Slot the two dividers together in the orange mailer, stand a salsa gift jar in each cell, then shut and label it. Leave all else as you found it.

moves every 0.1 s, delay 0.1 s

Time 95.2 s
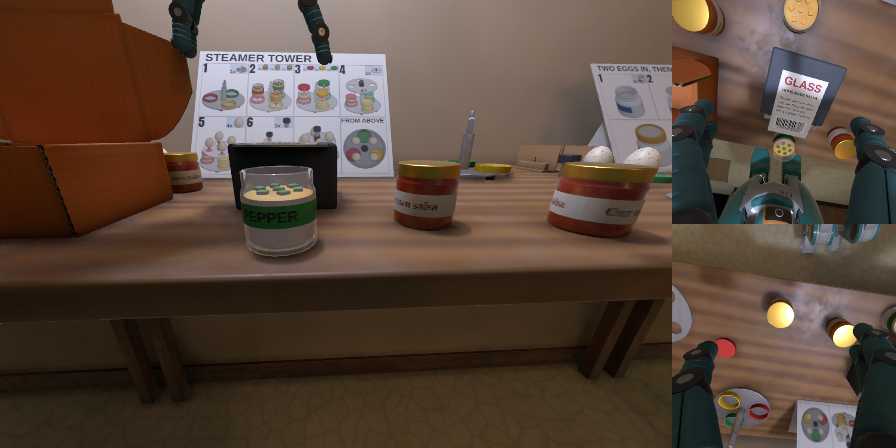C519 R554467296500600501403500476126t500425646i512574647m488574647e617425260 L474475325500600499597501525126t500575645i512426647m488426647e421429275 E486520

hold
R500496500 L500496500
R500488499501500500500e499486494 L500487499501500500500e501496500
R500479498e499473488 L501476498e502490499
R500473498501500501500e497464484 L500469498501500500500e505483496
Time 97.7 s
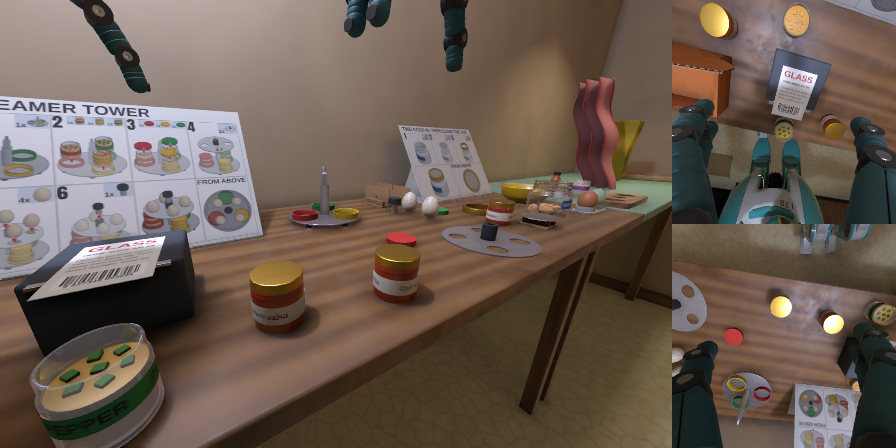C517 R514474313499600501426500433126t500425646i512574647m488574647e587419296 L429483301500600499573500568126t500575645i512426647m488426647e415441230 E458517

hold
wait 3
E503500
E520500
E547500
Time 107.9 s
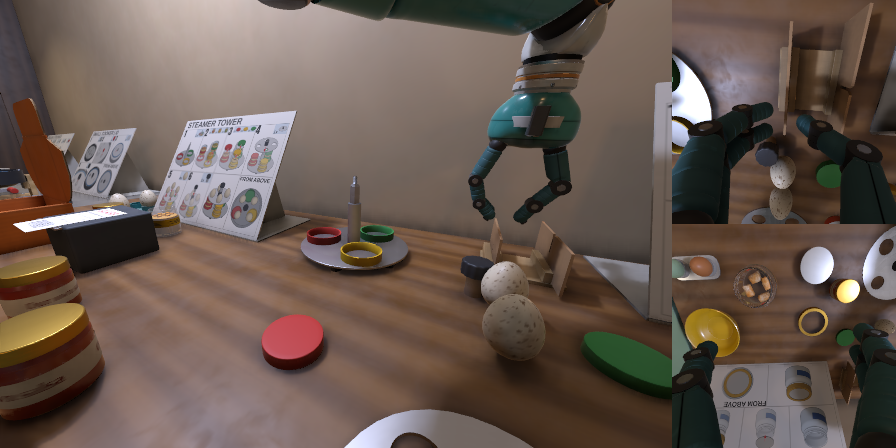C517 R587474235501600501412500548126t500425646i512574647m488574647e596419160 L556524330498599511587507452022t500521646i512481647m488481647e486463300 E529517

L500518500
L500514500
L500512500
L500507500
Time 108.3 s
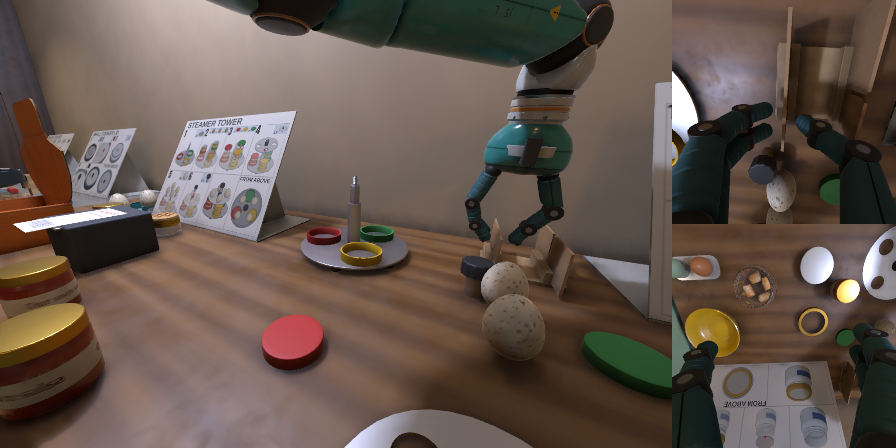C517 R587474235501600501412500548126t500425646i512574647m488574647e596419160 L556530330498599511587507452022t500520646i512481647m488481647e487467300 E529517

hold
hold
Lt500495500i500504500m500504500
Lt500494500i500505500m500505500
Lt500494500i500505500m500505500
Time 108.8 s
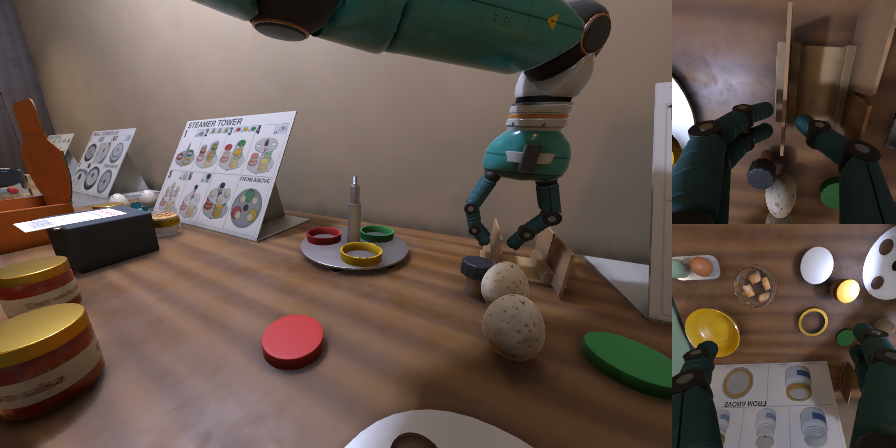C517 R587474235501600501412500548126t500425646i512574647m488574647e596419160 L556531330498599511587507452016t500517646i512484647m488484647e486467300 E529517

Lt500494500i500505500m500505500
Lt500494500i500505500m500505500
Lt500494500i500505500m500505500
Lt500494500i500505500m500505500
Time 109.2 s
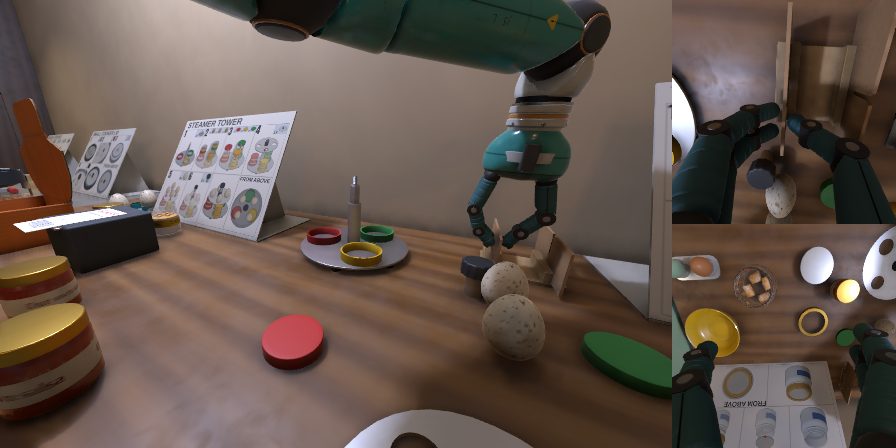C517 R587474235501600501412500548126t500425646i512574647m488574647e596419160 L556531330498599511587507452004t500510646i512489647m488489647e486467300 E529517

Lt500495500i500505500m500505500
Lt500499500i500503500m500503500
Lt500490495i500507497m500507497
Lt500481489i500514493m500514493
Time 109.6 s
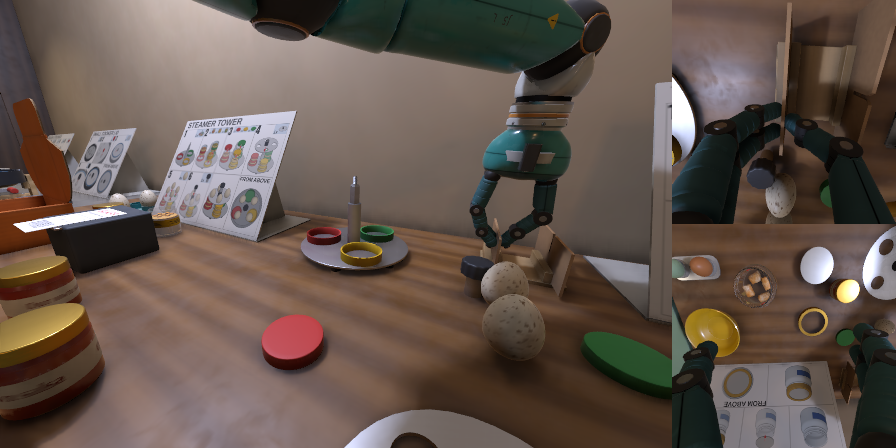C517 R587474235501600501412500548126t500425646i512574647m488574647e596419160 L556531330498599511587507452000t500508646i512491647m488491647e486467300 E529517

Lt500474484i500519489m500519489
Lt500476485
Rt500504500i500496500m500496500 L500498500t500476485i500519490m500519490
R500499500t500512500i500488500m500488500 L500486500t500476486
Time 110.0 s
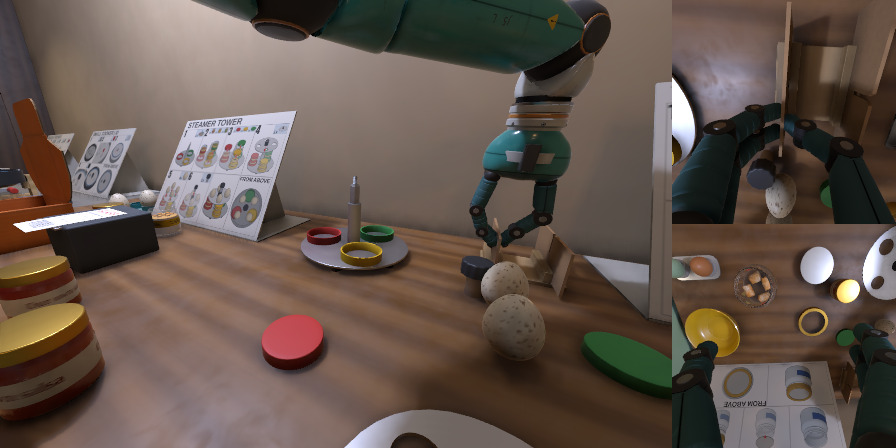C517 R587474235501600501412500548126t500426646i512573647m488573647e596419160 L556531330498599511587507452000t500506645i512492646m488492646e486467300 E529517

R500498500 L498472500
Rt500510499i500490499m500490499 L488463499
Rt500507499i500490499m500490499 L474464497
Rt500506500i500489500m500489500 L460471494
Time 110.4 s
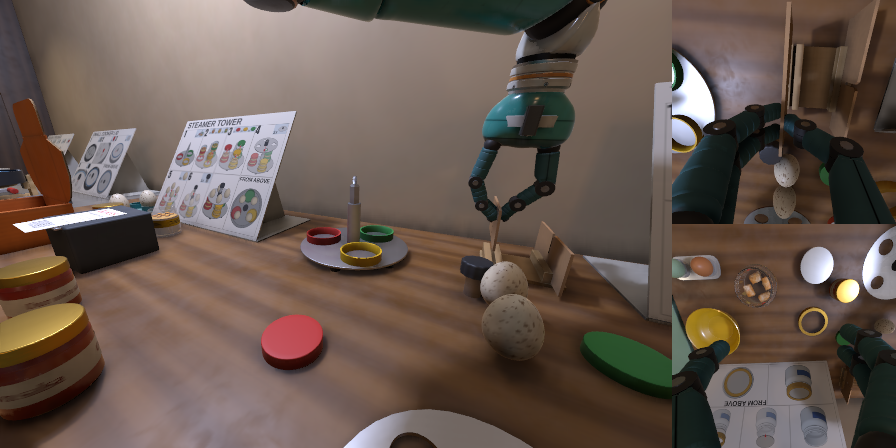C517 R587474235501600501412500548101t500440645i512558647m488558647e595418160 L551517329498599511587507452000t500506645i512492646m488492646e479459304 E529517

Rt500506500i500488500m500488500 L451481490
Rt500506500i500487500m500487500 L445486489
Rt500507500i500488500m500488500 L442487488
Rt500508500i500488500m500488500 L441488487
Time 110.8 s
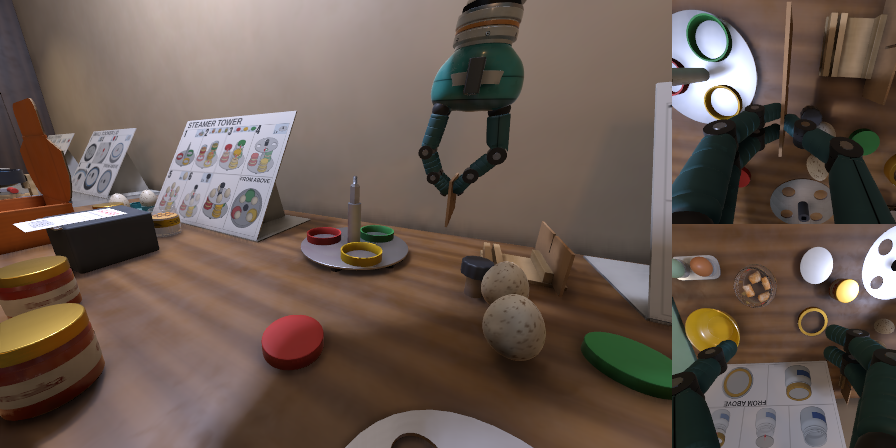C517 R587474235500600501412500548080t500447645i512544646m488544646e596418160 L528510324499599512587507452000t500506645i512492646m488492646e454452313 E529517

Rt500509500i500488500m500488500 L440488487
Rt500509500i500488500m500488500 L440488487
Rt500509500i500488500m500488500 L441487488
Rt500509500i500488500m500488500 L441487488e442488490
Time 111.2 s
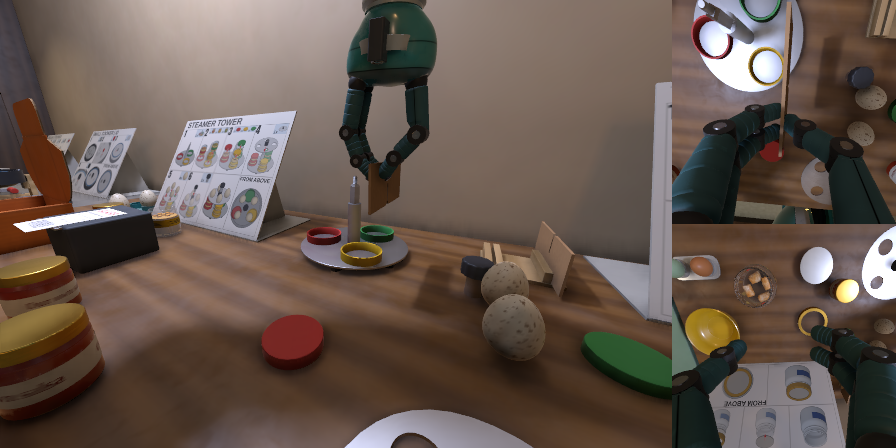C517 R587474235500600501412500548056t500457646i512530647m488530647e596419160 L503504319499599511587507452000t500506645i512492646m488492646e429448314 E529517

Rt500512500i500489500m500489500 L441487488
Rt500512500i500495500m500495500 L441486488
Rt500512500i500496500m500496500 L440486488
Rt500512500 L441485488500500501500
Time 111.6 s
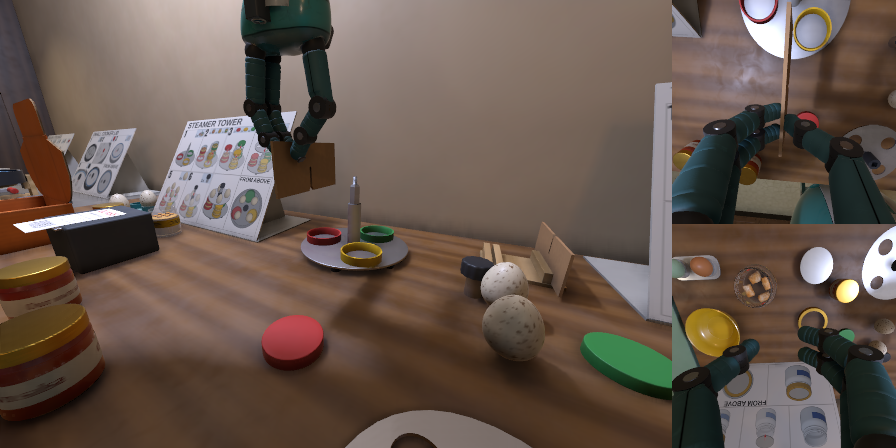C517 R587474235500600501412500548033t500471646i512521647m488521647e596418160 L477498314499599511587506452000t500506645i512492646m488492646e403444306 E529517

Rt500505499i500494499m500494499 L441484489
Rt500502500i500499500m500499500 L441484489
Rt500505499i500497499m500497499 L441484489
Rt500515496i500491497m500491497 L441484489
